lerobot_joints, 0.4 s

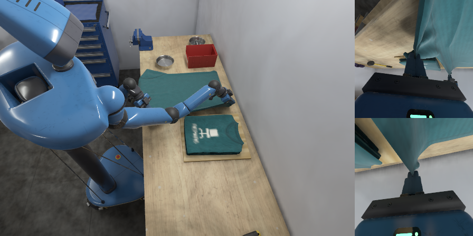R joints 9 49 60 -21 -70 29, 805 -403 974, 55 -42 -72, 61 79 0, 2. L joints -43 8 137 21 -109 -20, 334 -126 992, 16 -62 -77, 97 24 1, 4. Torso joints 615. Base. Camera -82 -768 1991, 41 41 -81, 73 -68 3
{"right_j1.pos": 8.9, "right_j2.pos": 48.8, "right_j3.pos": 60.0, "right_j4.pos": -20.6, "right_j5.pos": -70.0, "right_j6.pos": 28.7, "right_grip.pos": 2, "left_j1.pos": -43.1, "left_j2.pos": 8.0, "left_j3.pos": 137.1, "left_j4.pos": 21.2, "left_j5.pos": -108.8, "left_j6.pos": -19.6, "left_grip.pos": 4, "t1.pos": 614.8, "forward.pos": 0.0, "left.pos": 0.0, "turn_left.pos": 0.0}

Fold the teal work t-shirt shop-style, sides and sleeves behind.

{"right_j1.pos": 9.6, "right_j2.pos": 48.0, "right_j3.pos": 60.2, "right_j4.pos": -21.4, "right_j5.pos": -70.4, "right_j6.pos": 30.3, "right_grip.pos": 3, "left_j1.pos": -51.8, "left_j2.pos": 8.1, "left_j3.pos": 130.0, "left_j4.pos": 13.5, "left_j5.pos": -108.0, "left_j6.pos": -17.1, "left_grip.pos": 6, "t1.pos": 614.8, "forward.pos": -0.1, "left.pos": 0.2, "turn_left.pos": 0.0}
